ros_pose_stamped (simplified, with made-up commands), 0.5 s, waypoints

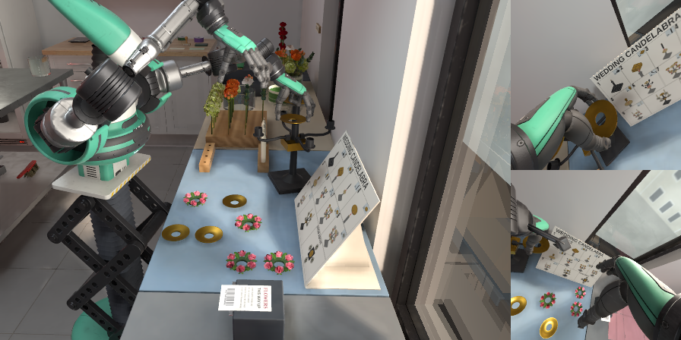R 452 -40 469, -1 0 -100, 100 0 -1, 96, tips 15 -12 123, 21 106 124, 4 106 125, -13 107 122, -28 104 102. L 558 165 307, -1 -1 -100, -98 -21 1, 77, tips 15 -2 124, 24 -94 126, 6 -94 125, -10 -43 56, -22 -42 51. Base. Camera 718 -1024 743, -20 86 -46, 97 23 1
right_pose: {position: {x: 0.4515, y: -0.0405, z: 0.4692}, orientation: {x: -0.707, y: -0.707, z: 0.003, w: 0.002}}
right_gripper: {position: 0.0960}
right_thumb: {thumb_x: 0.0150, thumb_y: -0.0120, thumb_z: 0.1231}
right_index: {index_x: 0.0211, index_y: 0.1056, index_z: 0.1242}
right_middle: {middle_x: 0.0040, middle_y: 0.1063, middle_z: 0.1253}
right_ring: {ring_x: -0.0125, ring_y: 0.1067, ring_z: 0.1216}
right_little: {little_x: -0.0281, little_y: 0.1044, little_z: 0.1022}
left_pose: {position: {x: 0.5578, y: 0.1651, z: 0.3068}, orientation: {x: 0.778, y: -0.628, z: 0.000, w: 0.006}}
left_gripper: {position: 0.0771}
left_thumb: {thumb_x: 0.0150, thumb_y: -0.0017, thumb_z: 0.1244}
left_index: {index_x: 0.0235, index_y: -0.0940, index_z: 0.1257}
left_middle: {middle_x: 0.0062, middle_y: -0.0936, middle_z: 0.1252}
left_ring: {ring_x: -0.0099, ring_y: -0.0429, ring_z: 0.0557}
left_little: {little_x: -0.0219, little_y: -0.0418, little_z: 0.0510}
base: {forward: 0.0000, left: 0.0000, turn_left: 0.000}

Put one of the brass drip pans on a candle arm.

right_pose: {position: {x: 0.4516, y: -0.0401, z: 0.4694}, orientation: {x: -0.707, y: -0.707, z: 0.003, w: 0.002}}
left_pose: {position: {x: 0.6202, y: 0.2450, z: 0.3662}, orientation: {x: 0.781, y: -0.624, z: 0.000, w: 0.006}}
left_gripper: {position: 0.0621}
left_thumb: {thumb_x: 0.0152, thumb_y: -0.0119, thumb_z: 0.1249}
left_index: {index_x: 0.0228, index_y: -0.0898, index_z: 0.1256}
left_middle: {middle_x: 0.0063, middle_y: -0.0891, middle_z: 0.1248}
left_ring: {ring_x: -0.0102, ring_y: -0.0423, ring_z: 0.0558}
left_little: {little_x: -0.0214, little_y: -0.0414, little_z: 0.0510}
base: {forward: 0.0002, left: 0.0002, turn_left: 0.000}
